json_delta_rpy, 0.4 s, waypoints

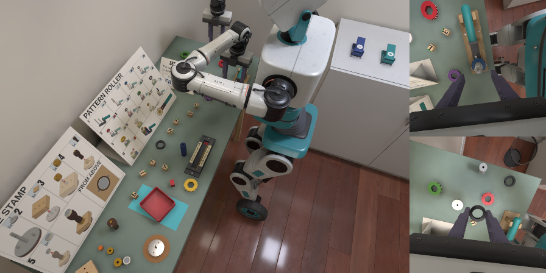R 429 -225 970, 0 0 -100, -99 -13 0, 42. L 263 -25 955, 1 0 -100, -100 4 -1, 70. Base. Camera 25 859 1859, 22 -51 -83, -92 -40 0

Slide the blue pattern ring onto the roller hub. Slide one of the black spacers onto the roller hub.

{"right": {"position": {"x": -85.9, "y": 97.7, "z": 0.5}, "rotation": {"roll": -0.1, "pitch": 0.2, "yaw": -3.2}, "grip": 0.25}, "left": {"position": {"x": 74.2, "y": 142.7, "z": 4.9}, "rotation": {"roll": -0.2, "pitch": 0.3, "yaw": -22.8}, "grip": 0.47}}
